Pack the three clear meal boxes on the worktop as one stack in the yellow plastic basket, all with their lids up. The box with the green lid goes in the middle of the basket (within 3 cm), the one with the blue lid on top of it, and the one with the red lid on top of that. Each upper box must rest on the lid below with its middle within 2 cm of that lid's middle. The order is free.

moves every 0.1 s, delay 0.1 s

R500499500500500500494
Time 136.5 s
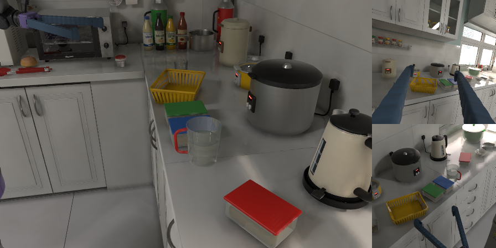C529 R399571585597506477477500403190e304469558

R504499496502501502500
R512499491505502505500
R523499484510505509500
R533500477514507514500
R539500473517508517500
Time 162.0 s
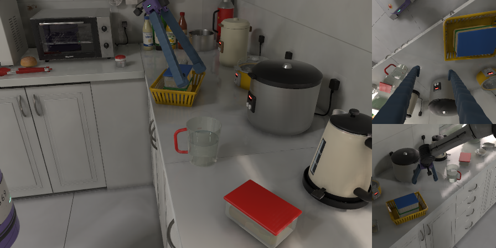C529 R506606525546586477545500589134e383467487

R511498448499504499500
R511497445498505500500
R512498445498505500500
R512498446498504499500
R511497445499504499500
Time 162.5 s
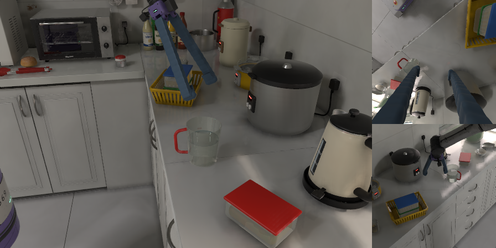C529 R513606496545585473551500586134e385463474

R511497446499504499500
R512498446498504499500
R512497445498505499500
R511497446499505499500
R512498446499504499500
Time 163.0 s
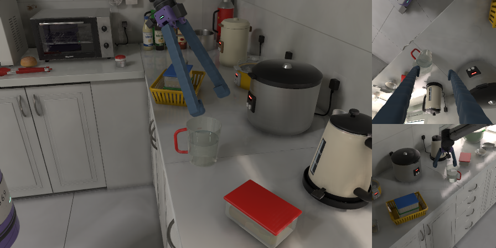C529 R519605466543585470558500582134e387461462

R512498446498504499500
R512499446498504499500
R512502446498504499500
R512505446498504499500
R513508447498505499500
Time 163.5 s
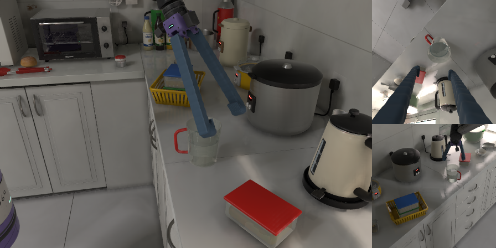C529 R526607436541585466563500578134e392461451

R513511447499505499500
R512514449499505499500
R512518450498505498500
R513520451498505498500
R513522453498505499500
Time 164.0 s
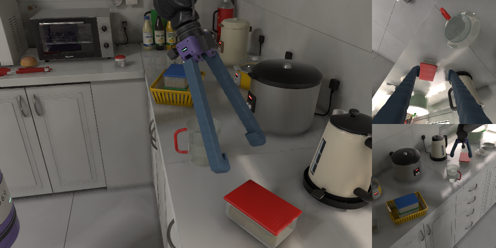C529 R534617408538584462570500571134e403467441

R512522455498505499500
R509518466498504498500
R506511477
R502503488499501499500
R500500496
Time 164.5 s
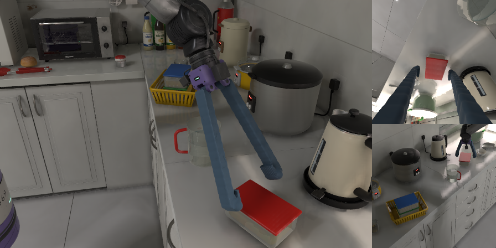C529 R539626392537584459574500567134e412473435

hold
hold
hold
hold
R500506503
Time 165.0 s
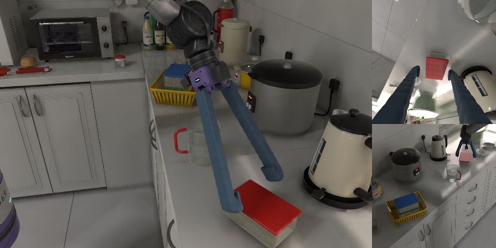C529 R539626392537583459574500567134e412473436

R501514505500501500500
R505519500
R508519492
R508520488
R509520489500500499500
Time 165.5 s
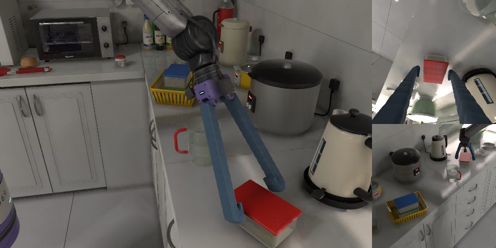C529 R542636390536583458575501566134e419479435

R508518491
R506514492
R503507495
hold
hold
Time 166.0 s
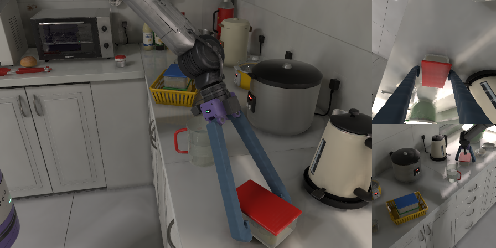C529 R545643387536583458575500566134e424484433

hold
R499498500500500500460
R499498500500500500460
R499498500500500500460
R499498499500500500460
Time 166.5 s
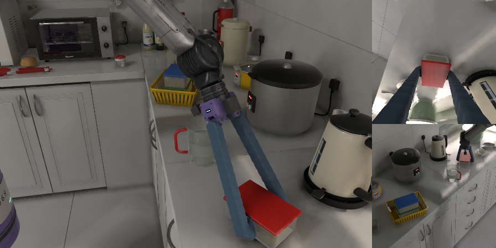C529 R545643387537583458575500566106e424484433

R499496500500500500490
R499484502500500500490
R499469507500499500490
R497458519500497500500
R496456532500496500500
